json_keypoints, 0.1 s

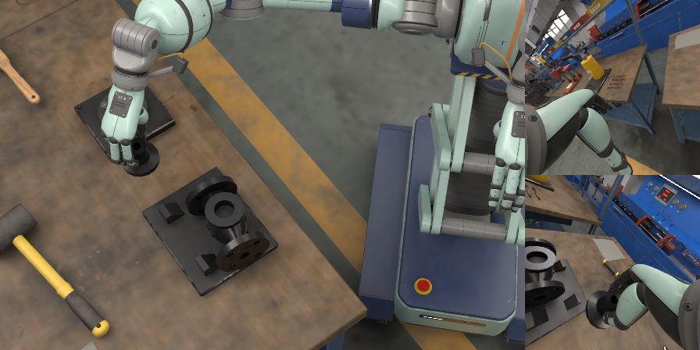R 427 -707 1022, -1 0 -100, 97 -23 -1, 26, tips 15 27 124, 24 70 125, 6 66 125, -10 42 56. L 448 -76 1137, 0 0 -100, -100 0 0, 96, tips 15 12 123, 21 -106 124, 4 -106 125, -13 -107 122. Camera 1163 -287 2290, -49 -12 -86, -18 98 -4
{"right": {"points": [429.0, -707.6, 1142.3, 404.9, -702.1, 1022.6, 449.8, -712.7, 1021.9], "thumb": [15.1, 27.1, 123.8], "index": [24.5, 70.4, 125.3], "middle": [5.7, 66.1, 125.1], "ring": [-9.9, 42.0, 56.0]}, "left": {"points": [447.6, -75.8, 1256.9, 389.5, -75.8, 1136.9, 505.5, -75.5, 1136.9], "thumb": [15.0, 12.0, 123.1], "index": [21.1, -105.6, 124.2], "middle": [4.0, -106.2, 125.3], "ring": [-12.6, -106.9, 121.5]}}

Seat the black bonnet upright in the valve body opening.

{"right": {"points": [444.2, -668.2, 1169.4, 427.9, -667.6, 1049.5, 459.0, -669.6, 1049.3], "thumb": [18.1, 55.2, 112.9], "index": [22.3, 55.2, 121.1], "middle": [6.0, 52.0, 118.9], "ring": [-9.9, 42.1, 55.9]}, "left": {"points": [447.2, -75.1, 1257.0, 389.2, -75.1, 1137.0, 505.2, -74.9, 1137.0]}}
